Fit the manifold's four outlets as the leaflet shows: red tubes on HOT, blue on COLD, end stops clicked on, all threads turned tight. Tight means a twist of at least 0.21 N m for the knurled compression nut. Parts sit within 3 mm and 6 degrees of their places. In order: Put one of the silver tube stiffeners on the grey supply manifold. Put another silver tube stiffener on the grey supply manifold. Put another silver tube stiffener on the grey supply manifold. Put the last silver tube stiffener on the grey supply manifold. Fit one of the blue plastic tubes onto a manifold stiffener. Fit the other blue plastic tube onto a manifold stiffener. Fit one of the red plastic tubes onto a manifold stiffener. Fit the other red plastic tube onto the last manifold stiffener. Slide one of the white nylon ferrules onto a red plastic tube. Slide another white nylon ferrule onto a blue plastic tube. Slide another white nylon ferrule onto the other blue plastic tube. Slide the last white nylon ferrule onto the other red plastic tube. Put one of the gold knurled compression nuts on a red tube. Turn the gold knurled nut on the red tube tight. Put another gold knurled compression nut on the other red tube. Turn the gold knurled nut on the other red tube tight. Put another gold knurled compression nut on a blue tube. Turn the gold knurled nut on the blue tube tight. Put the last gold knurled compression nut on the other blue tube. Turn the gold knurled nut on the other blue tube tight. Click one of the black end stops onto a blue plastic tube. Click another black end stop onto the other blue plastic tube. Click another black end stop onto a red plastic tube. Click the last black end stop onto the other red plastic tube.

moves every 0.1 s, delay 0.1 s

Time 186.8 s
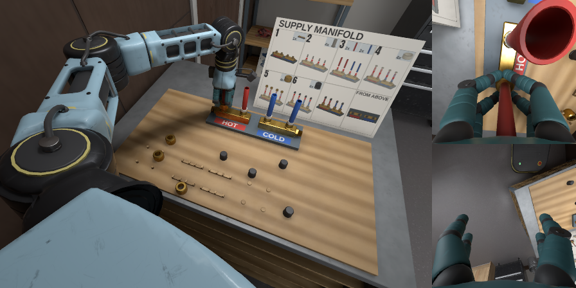C553 R626550246500600500428500569112t519434631i519566631m481566631r481434631e602514176 L507618382500600499473499404000t521505628i519491630m481494629r481511630e443558340 E544553

L500498497500508500500
L500498498500499500500
hold
hold
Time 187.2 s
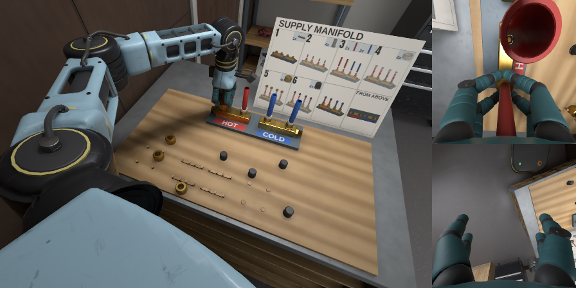C553 R626550246500600500428500569112t519434631i519566631m481566631r481434631e602514176 L507618382500600499468499405000t521504628i519491630m481495629r481511630e443558340 E544553

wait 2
Lt499498499i500511495m500507496
Lt499503501i500504498m500500499r500495498
Lt499511502i500495500m500491501r500504500
L500497498t498514503i500490501m500486502r500509501
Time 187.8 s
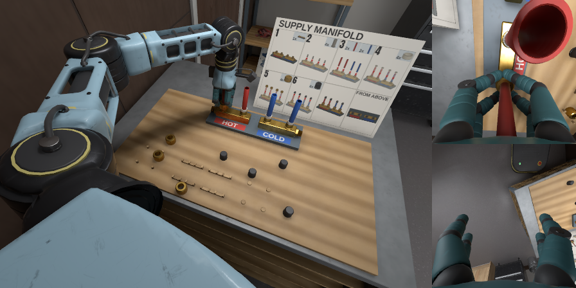C553 R626550246500600500428500569112t519434631i519566631m481566631r481434631e602514176 L507618383500600499472499404000t521505628i519490630m481494629r481511630e443558340 E544553

L500487498t498515503i500490501m500486502r500509501
L499474498t498509502i500492501m500489502r500508501
L499457499t499503500i500497500m500496500r500503500
L499445499t499499500m500499500
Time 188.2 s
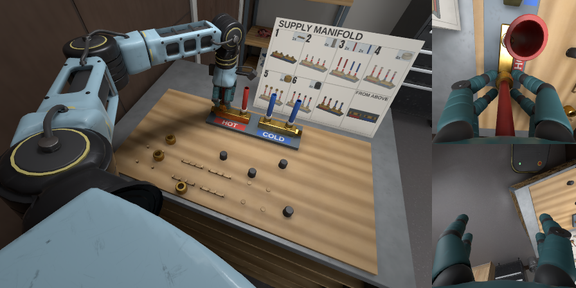C553 R626550247500600500428500569112t519434631i519566631m481566631r481434631e601514176 L507614383500600499472499404024t519521631i519480631m481479631r481520631e442556341 E544553

L499442499m500502500r500499500
L499445498
L496450497500498500500m500501500
L491454496500496500500
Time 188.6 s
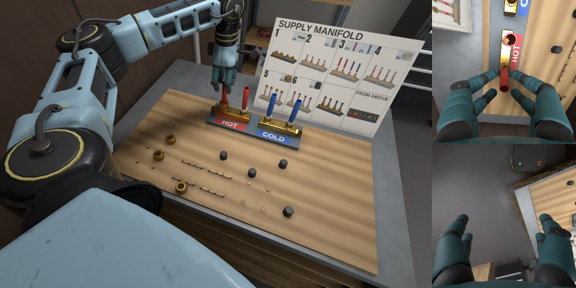C553 R626550247500600500428500569112t519434631i519566631m481566631r481434631e602514176 L507598383500600500472500404023t518519631i519480631m481480631r481520631e443553341 E544553

L482460493500493500500
L473468489500489501500
L461483485500485501500
L451498481500481501500
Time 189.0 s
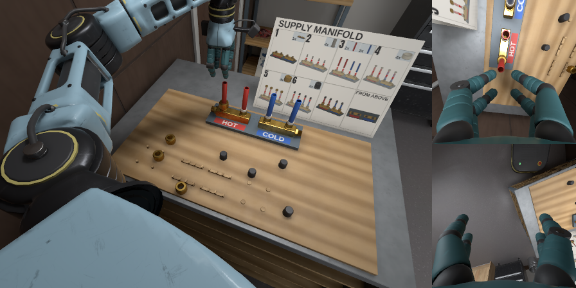C553 R626550247500600500428500569112t519434631i519566631m481566631r481434631e601514176 L502585381500600500478500403023t518519631i519480631m481480631r481520631e440550340 E544553

L444514479499477500500
L441527478499475500500
L442536478499474500500
L443542478499474500500
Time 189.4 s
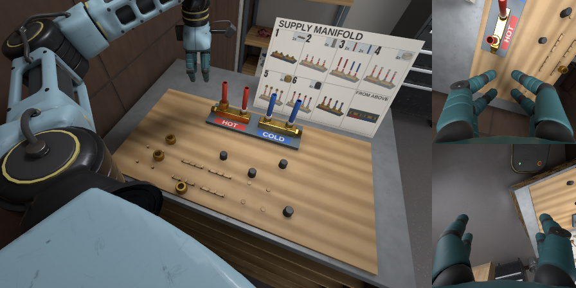C553 R626550247500600500428500569112t519434631i519566631m481566631r481434631e602514176 L487587375500600500500500400023t518519631i519480631m481480631r481520631e425550333 E544553

L445545478499473500500
L447546478500473500500
L448548479500473501500e466495461
L450548480500475501500
